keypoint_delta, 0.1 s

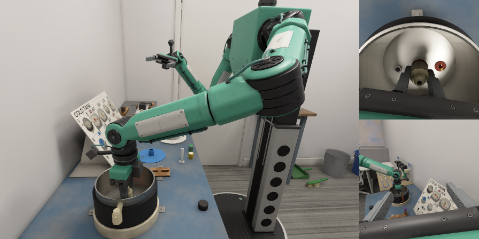R -107 39 992, -41 8 -91, -90 -21 38, 110. L -140 408 469, 1 100 0, 13 0 99, 33. Base. Camera 471, 1 32 95, 100 -4 0

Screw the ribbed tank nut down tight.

R499501500500499500500499500 L496500501518501487477501515 B500500500
